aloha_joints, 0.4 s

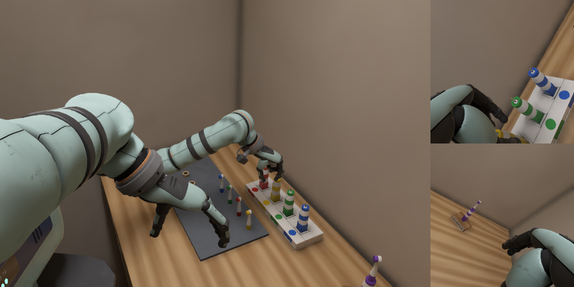R joints 135 39 -89 121 -116 93 -98, 341 34 1205, 0 0 -100, 100 0 0, 81, tips 13 -10 103, 18 89 104, 3 90 105. L joints 18 37 19 96 61 -99 35, 489 486 958, 1 1 -100, -98 -22 -1, 14, tips 13 -21 104, 12 -58 105, 5 -36 63. Torso joints 314. Base. Camera 423 -310 1586, -10 84 -54, 99 10 -2
[0.314, 0.649, 0.337, 1.675, 1.060, -1.729, 0.605, 0.17, 0.013, -0.021, 0.104, 0.012, -0.058, 0.105, 0.005, -0.036, 0.063, 2.354, 0.688, -1.553, 2.107, -2.020, 1.617, -1.706, 1.00, 0.013, -0.010, 0.103, 0.018, 0.089, 0.104, 0.003, 0.090, 0.105, 0.314, 0.000, 0.000, 0.000]

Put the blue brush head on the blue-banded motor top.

[0.078, 0.665, 0.512, 1.812, 1.104, -1.739, 0.652, 0.17, 0.013, -0.020, 0.104, 0.012, -0.058, 0.105, 0.005, -0.036, 0.063, 2.353, 0.687, -1.554, 2.107, -2.022, 1.616, -1.705, 1.00, 0.013, -0.010, 0.103, 0.018, 0.089, 0.104, 0.003, 0.090, 0.105, 0.314, 0.000, 0.000, 0.000]
